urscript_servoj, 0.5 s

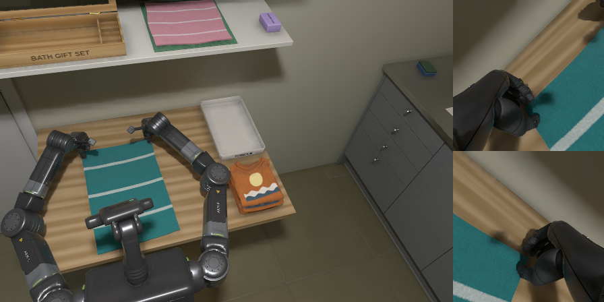R joints 113 21 -77 57 -113 68 -146, 783 -133 34, 4 7 -100, 100 8 4, 24, tips 15 27 125, 21 66 125, 4 67 125, -12 67 122, -28 69 109. L joints 106 22 -64 60 64 -72 20, 765 128 33, 1 -7 -100, -96 26 -3, 26, tips 15 -26 125, 21 -67 125, 4 -68 125, -13 -68 121, -27 -70 110. Torso joints 85. Base. Camera -282 -35 1244, 58 -26 -77, -31 -95 9
servoj([1.9684, 0.3689, -1.3459, 0.9900, -1.9736, 1.1806, -2.5567]) # right
rq_move(191) # right
set_thumb([0.015, 0.027, 0.125]) # right
set_index([0.021, 0.066, 0.125]) # right
set_middle([0.004, 0.067, 0.125]) # right
set_ring([-0.012, 0.067, 0.122]) # right
set_little([-0.028, 0.069, 0.109]) # right
servoj([1.8576, 0.3847, -1.1119, 1.0511, 1.1227, -1.2614, 0.3577]) # left
rq_move(185) # left
set_thumb([0.015, -0.026, 0.125]) # left
set_index([0.021, -0.067, 0.125]) # left
set_middle([0.004, -0.068, 0.125]) # left
set_ring([-0.013, -0.068, 0.121]) # left
set_little([-0.027, -0.070, 0.110]) # left
set_torso([0.085])
set_base([0.000, 0.000, 0.0000])

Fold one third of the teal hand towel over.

servoj([1.9742, 0.3658, -1.3499, 0.9870, -1.9944, 1.1634, -2.5347]) # right
rq_move(158) # right
set_thumb([0.015, 0.021, 0.125]) # right
set_index([0.021, 0.073, 0.125]) # right
set_middle([0.004, 0.072, 0.125]) # right
set_ring([-0.012, 0.073, 0.122]) # right
set_little([-0.028, 0.075, 0.109]) # right
servoj([1.8636, 0.3732, -1.1093, 1.0348, 1.1031, -1.2383, 0.3680]) # left
rq_move(154) # left
set_thumb([0.015, -0.020, 0.125]) # left
set_index([0.021, -0.073, 0.126]) # left
set_middle([0.004, -0.073, 0.125]) # left
set_ring([-0.013, -0.074, 0.121]) # left
set_little([-0.027, -0.076, 0.110]) # left
